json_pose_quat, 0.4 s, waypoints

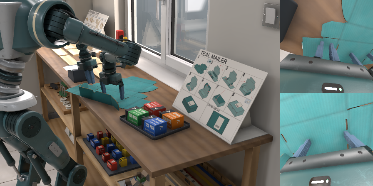R 461 -131 16, 15 0 -99, -1 -100 0, 110. L 513 67 33, 4 -20 -98, -4 -98 20, 19. Base. Camera -821 -1225 669, 76 55 -36, 58 -81 -1
{"right": {"position": [0.461, -0.131, 0.016], "rotation": [0.001, 0.997, -0.007, 0.073], "gripper": 0.110}, "left": {"position": [0.513, 0.067, 0.033], "rotation": [0.101, 0.995, -0.020, 0.021], "gripper": 0.019}, "base": [0.000, 0.000, 0.000]}

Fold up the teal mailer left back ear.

{"right": {"position": [0.455, -0.133, -0.003], "rotation": [0.005, 0.998, 0.000, 0.065]}, "left": {"position": [0.560, 0.072, 0.017], "rotation": [0.056, 0.998, -0.020, -0.001], "gripper": 0.036}}
